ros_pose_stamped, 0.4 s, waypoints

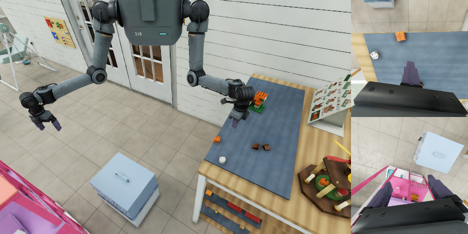R 415 -602 947, 0 0 -100, 0 100 0, 94. L 408 458 1004, 0 0 -100, -77 64 0, 0. Base. Camera 1065 198 1698, -71 -6 -70, -6 100 -2
right_pose: {position: {x: 0.4151, y: -0.6016, z: 0.9467}, orientation: {x: 0.000, y: 1.000, z: 0.000, w: 0.000}}
right_gripper: {position: 0.0940}
left_pose: {position: {x: 0.4076, y: 0.4584, z: 1.0041}, orientation: {x: -0.427, y: 0.904, z: 0.000, w: 0.000}}
left_gripper: {position: 0.0000}
base: {forward: 0.0000, left: 0.0000, turn_left: 0.000}

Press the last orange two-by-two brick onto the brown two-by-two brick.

right_pose: {position: {x: 0.4148, y: -0.6018, z: 0.9468}, orientation: {x: 0.000, y: 1.000, z: 0.000, w: 0.000}}
left_pose: {position: {x: 0.4058, y: 0.3843, z: 0.9273}, orientation: {x: -0.202, y: 0.979, z: 0.000, w: -0.003}}
left_gripper: {position: 0.0485}
base: {forward: 0.0001, left: -0.0001, turn_left: 0.000}
